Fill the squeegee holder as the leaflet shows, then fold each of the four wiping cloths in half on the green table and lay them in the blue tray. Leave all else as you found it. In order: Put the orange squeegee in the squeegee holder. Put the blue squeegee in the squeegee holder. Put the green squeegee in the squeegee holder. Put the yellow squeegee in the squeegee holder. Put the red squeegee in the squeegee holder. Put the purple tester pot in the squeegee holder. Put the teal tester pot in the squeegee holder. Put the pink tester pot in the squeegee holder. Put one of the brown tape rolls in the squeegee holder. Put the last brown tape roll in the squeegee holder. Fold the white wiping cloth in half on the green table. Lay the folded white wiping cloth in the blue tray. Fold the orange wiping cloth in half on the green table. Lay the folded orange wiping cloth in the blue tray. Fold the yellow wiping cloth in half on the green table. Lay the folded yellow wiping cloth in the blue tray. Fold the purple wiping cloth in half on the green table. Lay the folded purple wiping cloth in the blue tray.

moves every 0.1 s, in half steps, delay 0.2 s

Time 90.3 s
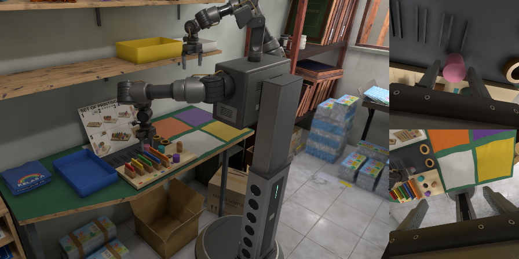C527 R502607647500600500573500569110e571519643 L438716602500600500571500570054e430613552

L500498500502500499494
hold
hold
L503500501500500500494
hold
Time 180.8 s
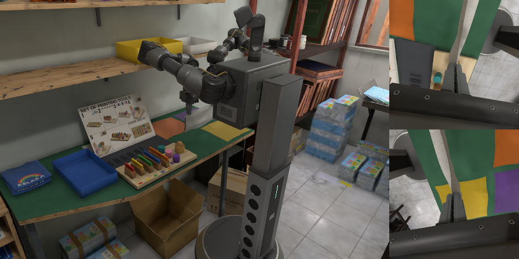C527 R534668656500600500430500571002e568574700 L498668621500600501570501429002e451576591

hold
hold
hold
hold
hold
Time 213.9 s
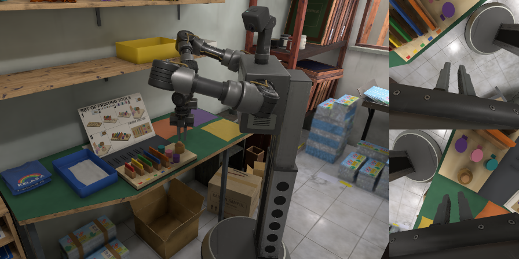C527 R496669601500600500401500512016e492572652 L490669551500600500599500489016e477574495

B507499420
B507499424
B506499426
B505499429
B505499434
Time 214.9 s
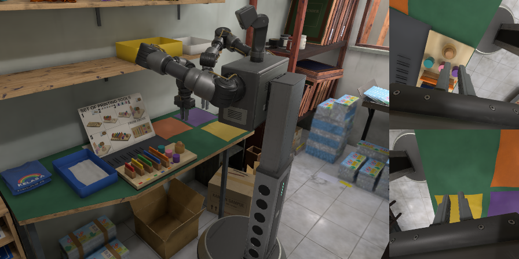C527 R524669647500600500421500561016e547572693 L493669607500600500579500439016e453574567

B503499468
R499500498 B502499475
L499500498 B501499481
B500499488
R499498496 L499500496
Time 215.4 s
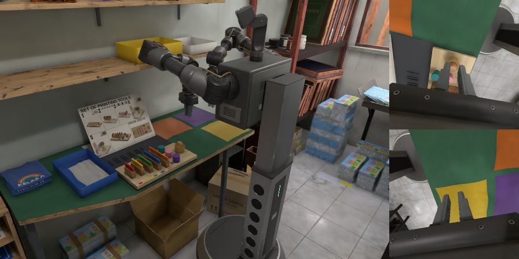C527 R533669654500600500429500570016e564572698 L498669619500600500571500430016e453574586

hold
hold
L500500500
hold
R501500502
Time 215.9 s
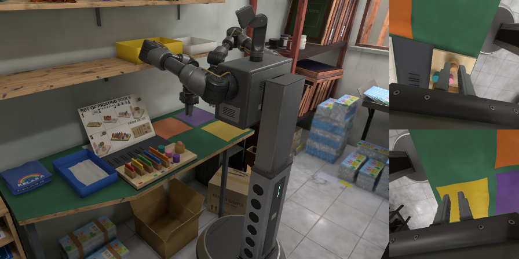C527 R534669655500600500430500571016e566572698 L498669619500600500570500429016e453574588

hold
hold
hold
R497506503500500500524 L497506503500500500524 B500500500
R494512507 L494512507
R491522510 L491522510
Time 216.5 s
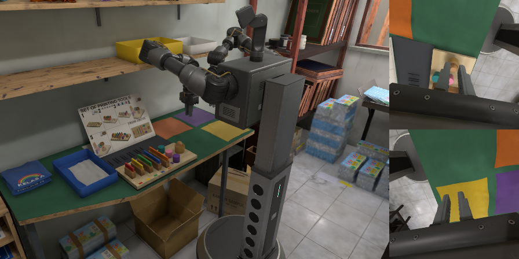C527 R534669655500600500430500571016e566572698 L498669619500600500570500429016e453574588

R487528511 L488528513
R482536515 L486536518
R479542519 L483542522
R476550522 L478552526
R473558525 L475558529
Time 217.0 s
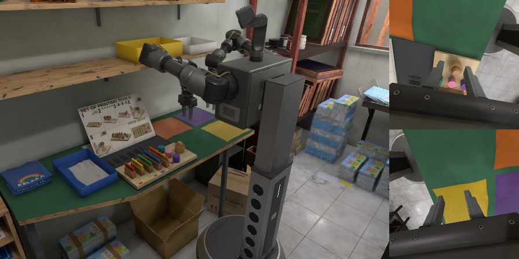C527 R532675657500600500430500571040e565577699 L496675622500600500570500429040e452579590

R470564529 L474562532
R469566529 L473564534
R469566529e489546498 L470566533
R467566530e484544491 L470566533
R466562533 L467562537
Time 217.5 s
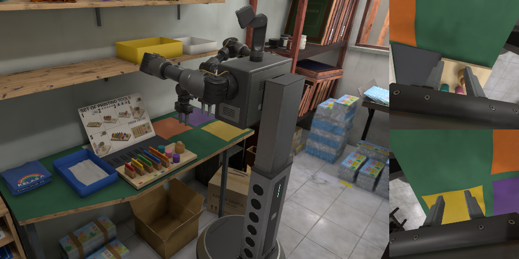C527 R525689664500600500430500571040e563589700 L490689630500600499570500429040e452591592

R463558536 L464558540502500499500
R457548543 L457550543
R452542547 L452542549
R450538548 L451536549
R452536547 L452536549
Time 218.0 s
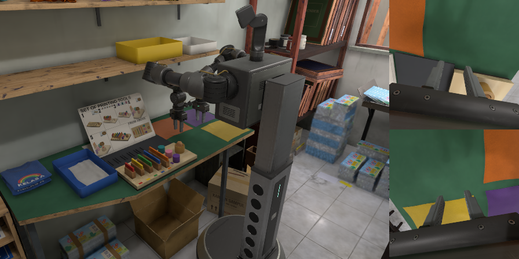C527 R516704673500600500430500571040e559600698 L481704639500600499570499429040e455602595

R454534546 L454536546
R455532545 L457534543
R460530539 L460530539
R463528536 L464528535
R467526530 L470526533
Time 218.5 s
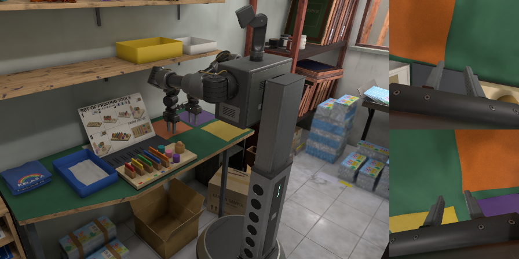C527 R504713684501600500430500571040e553608693 L470713651500600500570499429040e461609601

R472524526 L473526525
R478524521 L478524521
R483524517 L483524517
R489522511 L490520513
R494520507 L494520507
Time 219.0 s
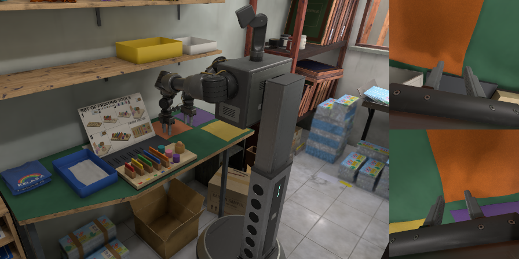C527 R497720692500600500430500571040e548615685 L462720658500600500570499429040e469617607

R497516503 L497516503
R498512501e500520494 L498514501
R500506500
L500502500
hold
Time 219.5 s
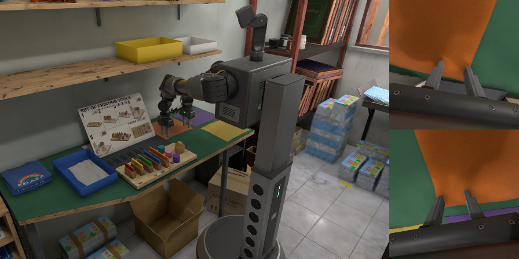C527 R495725694500600500430500571040e546621681 L460725660500600500570500429040e474622609

hold
hold
R500502500
L500502500
R500504500 L500504500
R500504500
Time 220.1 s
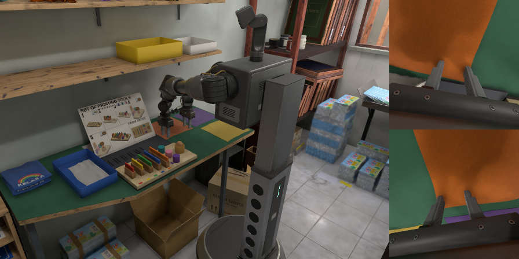C527 R495725694500600500430500571040e546622681 L460725660500600500570500429040e474622608

L502502499
R500502500
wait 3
R503502497 L503504497
R506502493 L508502493
R512502487 L515502488
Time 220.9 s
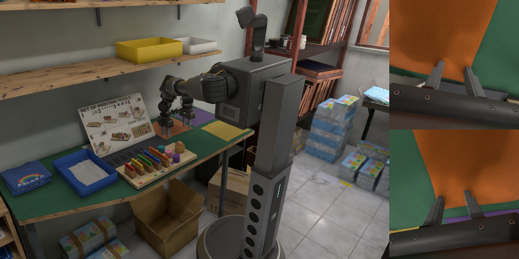C527 R495726694500600500430500571040e546622681 L460726660500600500570500429040e474623609

R517502483 L519502482
R524502478 L522502479
R527502475 L527502475
R532502472 L531502471
R536502466 L536502466
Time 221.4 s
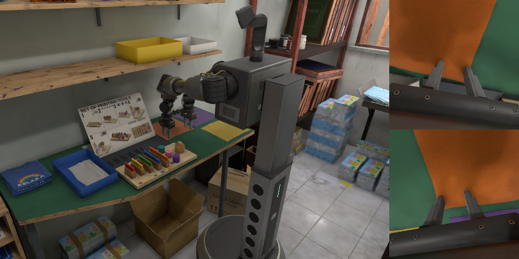C527 R498726691500600501430500571040e548621685 L463726657500600500570500429040e470621606

R539504463 L539502463
R543504462 L540502461
R543502462 L542502460
R545504461 L540502459
R542504460 L542502460
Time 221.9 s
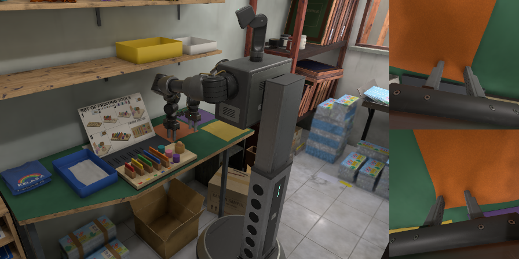C527 R506726683500600501430499571040e555620691 L472726650500600500570500429040e463619601

R544504459 L540504461
R544504459 L542502460
R544504459 L542502460
R543504462 L542504460
R545504461 L542504460
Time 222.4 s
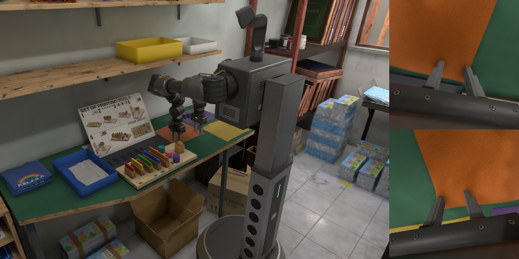C527 R515726674500600501430499571040e560620696 L481726641500600500570500429040e459618598

R544504459 L542502460
R544504459 L542502458
R543504462 L539502461
R540502465 L537502464
R536502466 L534502467
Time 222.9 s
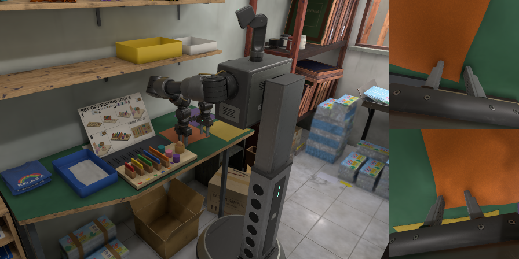C527 R525726665500600501430499571040e563622698 L491726631500600500570500429041e457620595

R531504471 L530502471
R525504477 L525502475
R522502480 L520504479
R519502484 L518502485
R515504488 L513502489
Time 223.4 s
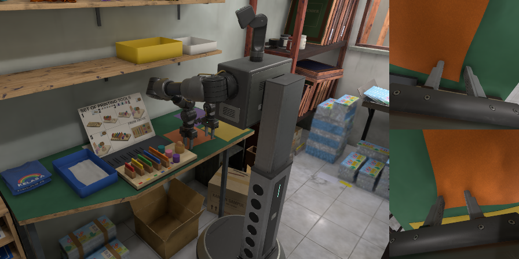C527 R533726658500600500430499571040e565624698 L498726624500600501570501429041e458621595

L508502493
L504502494
hold
hold
hold
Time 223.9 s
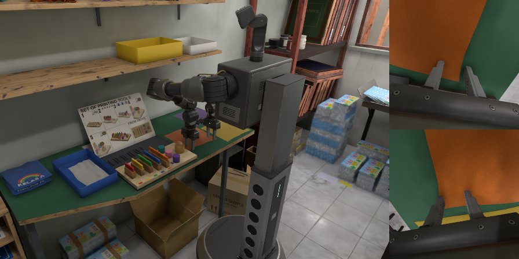C527 R535726656500600500430499571040e565625698 L501726622500600500570501429041e458622595

R504496499 L499496498
R502488499 L500488500
R498478501 L497478503
R496470506 L494472507
R491472514 L486474514
R483480524 L477480524
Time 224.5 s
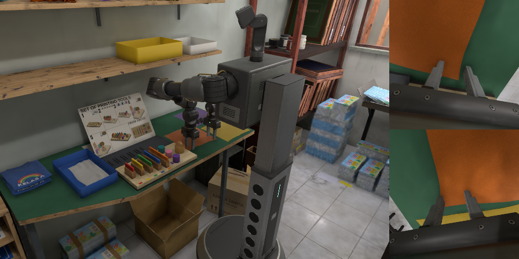C527 R535724656500600500430500571040e565624699 L501724622500600500570500429040e457620595

R475490535497502499500 L467488537498502501500
R471496541 L462496545500504500500
R469498547500504500500 L459498548500504500500
R469498547 L457498549500504500500
R472498543500504500500e499486503 L459498544500504500500
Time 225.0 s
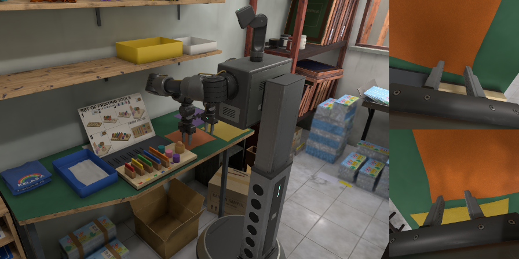C527 R531719662501600499430501572040e566619701 L495719629500600499569500428040e457616596

R474500538500504500500 L464500540
R477500535 L470502533500502500500
R480504527501502502500 L477504528500502500500
R488508520 L484508519
R495514510500502500500 L491514510
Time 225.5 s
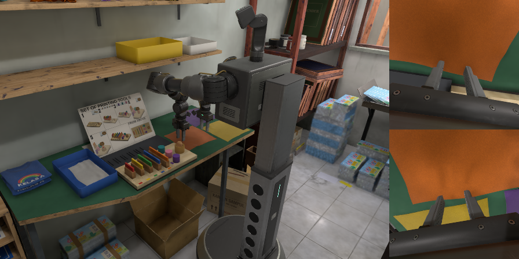C527 R524719672501600499432501574040e566617701 L485719639500600499568499426040e459615598

R497516503 L495516504
R498514501 L498514501
hold
hold
hold
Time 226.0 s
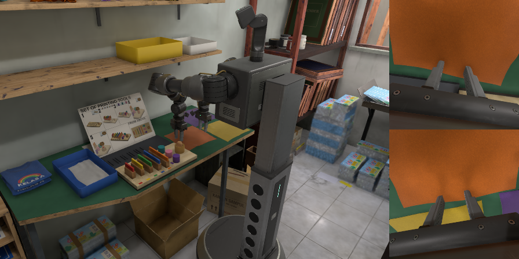C527 R522722675500600499433501574040e566619700 L483722642500600499567499426040e460617599

R499506498 L500506500502502499500
R497510499 L500510500
R497514499501500502500 L499514498
R498512501 L500512500
L500508500501500502500
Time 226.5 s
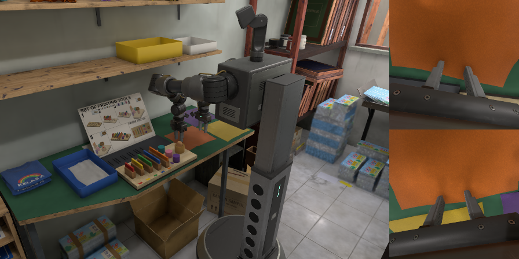C527 R522724675500600500433500574040e566620700 L483724642501600500566500425040e460618599

hold
hold
hold
L500500500
R500502500 L500502500
R500506500 L500504500
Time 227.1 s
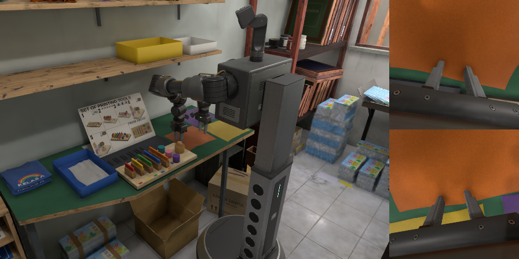C527 R522725675499600500433500574040e566621700 L483725642500600500566500425040e460619599

R500506500 L500506500
R500506500 L500506500
R500506500
hold
hold
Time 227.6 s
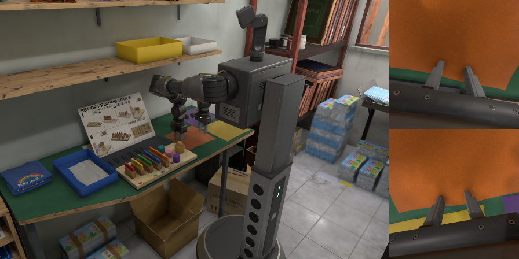C527 R522726675499600500433500574040e566622700 L483726642500600500566500425040e461619599

hold
hold
R500506500500500500497 L500504500500500500497
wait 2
R500506500500500500497 L500506500502500499497
hold
R498506501500500500497 L498506501500500500497
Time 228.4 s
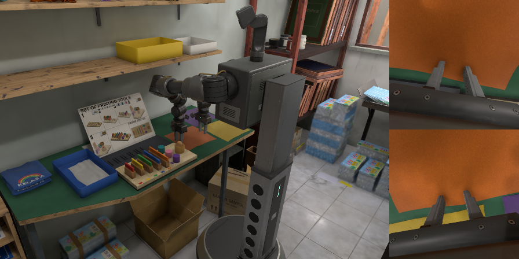C527 R522726675500600500433500574036e566622700 L483726642500600500566500425035e461619599

hold
R498504501500500500497 L499504503500500500497
R498506501
R500506500500500500497 L498506501500500500497
hold
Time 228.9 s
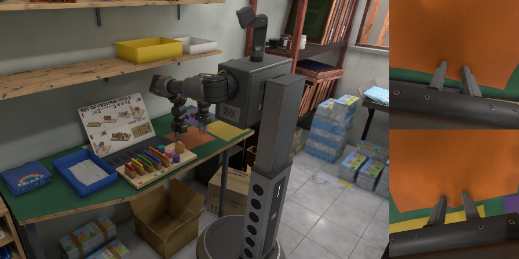C527 R522726675500600500433500574031e566622699 L483726642500600500566500425031e461619599

R500506500500500500497 L498504501500500500497
hold
R499506503500500500497 L498506501502500499497
hold
R501504502500500500497 L498506501500500500497
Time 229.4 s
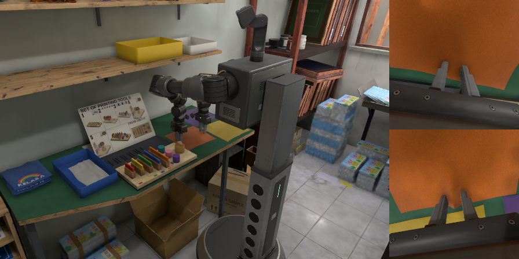C527 R522726675500600500433500574024e565622699 L483726642500600500566500425024e461619599

hold
R499506503500500500497 L496504501500500500497
hold
R501506502500500500497 L498506501500500500497
hold
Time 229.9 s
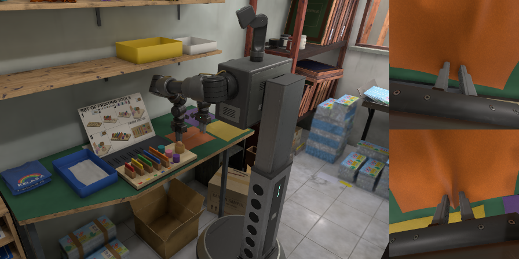C527 R522726675500600500433500574020e566622699 L483726642500600500566500425019e461619599

R500506500500500500497 L498506501500500500497
hold
R501506502500500500497 L498506501500498500497
hold
R501506502500500500497 L498504501500500500497
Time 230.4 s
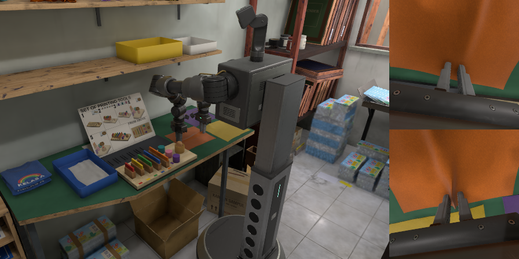C527 R522726675500600500433500574013e565622699 L483726642500600500566500425012e461619599

hold
R501506502500500500497 L498506501500500500497
hold
R501506502500500500497 L500506500500500500497
hold
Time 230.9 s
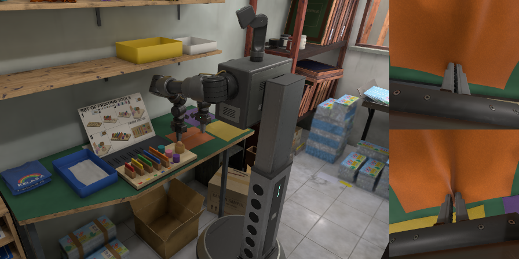C527 R522726675500600500433500574007e566622700 L483726642500600500566500425003e461619599

R499506503
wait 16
R499500503 L500500500
R499496503 L500494500
R499490503 L498490501
R500484500 L498486501
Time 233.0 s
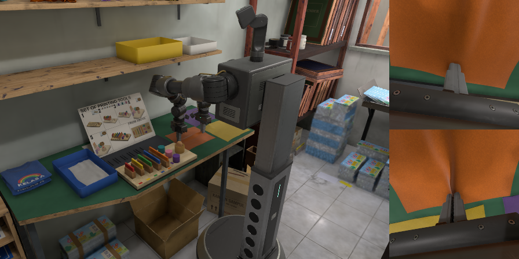C527 R522726675500600500433500574002e566622700 L483726642500600500566500425000e461619599

R502480499 L502486499
R502480499 L502488499
R500488500
R500496500
hold
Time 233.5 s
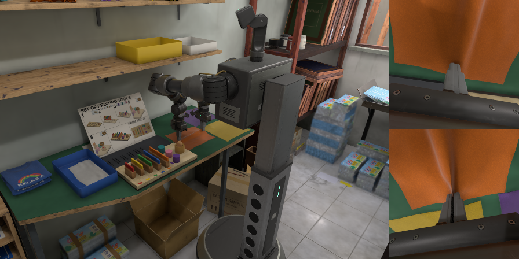C527 R522722675499600500433499574002e566619701 L483722642500600500566500425000e460617599

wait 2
L500500500500500500540
L500500500500500500540
L500500500500500500540
L500500500500500500540
L499500498500500500527
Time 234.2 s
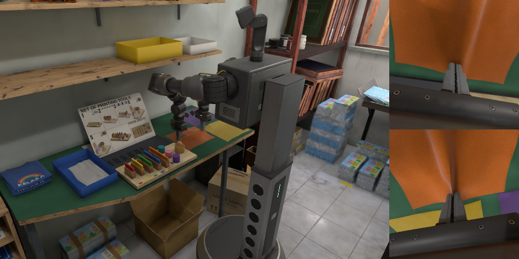C527 R522722675500600500433500574002e566619701 L483723642500600500566500425009e460617599

hold
hold
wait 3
L504504500
L506510500500498500500
L506514500
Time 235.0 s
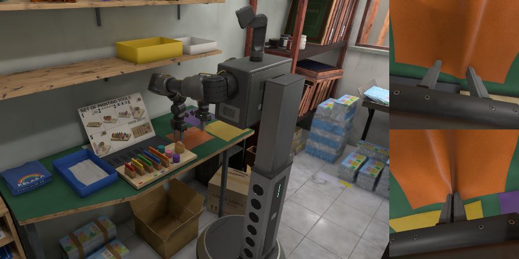C527 R522722675500600500433500574002e566619701 L482723642500600500566500425050e460617598

L504512500
L504508500
hold
hold
hold
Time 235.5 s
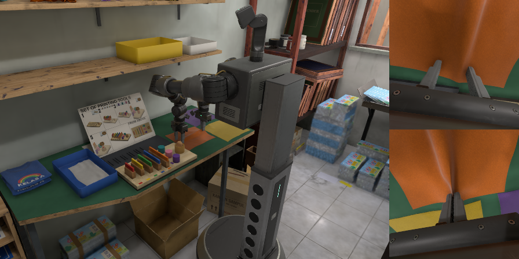C527 R522722675500600500433500574002e566619701 L484725642500600500567500426050e461619599

hold
L500502500
L500506500
L500508500
L500508500
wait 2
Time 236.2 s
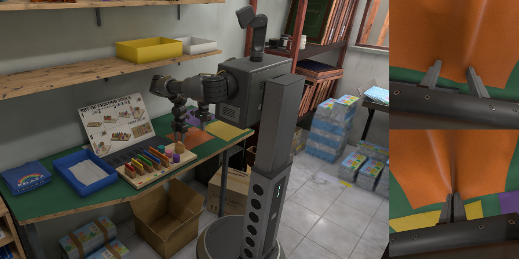C527 R522722675500600500433500574002e566619701 L484726642500600500567500426050e461619599

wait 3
L500506500500500500497
hold
hold
L500506500502500499497
hold
L500508500500500500497
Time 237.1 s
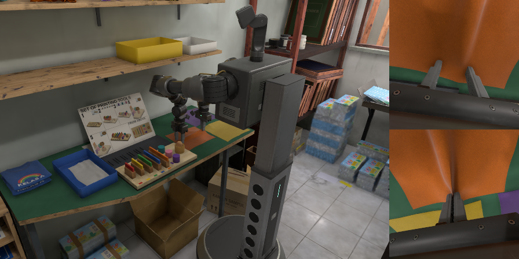C527 R522722675500600500433500574002e566619701 L484726642500600500567500426048e461619599

hold
L498506501500500500497
hold
L500506500502500499497
hold
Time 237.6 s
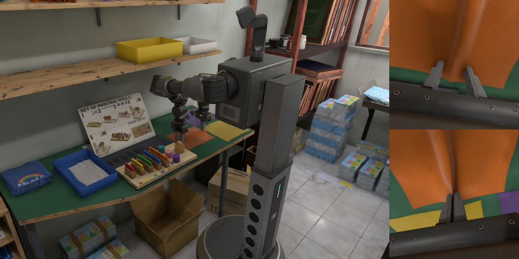C527 R522722675500600500433499574002e566619701 L484726642500600500567500425042e461619599

L499508498500500500497
hold
L498506501500500500497
hold
L498508501500500500497
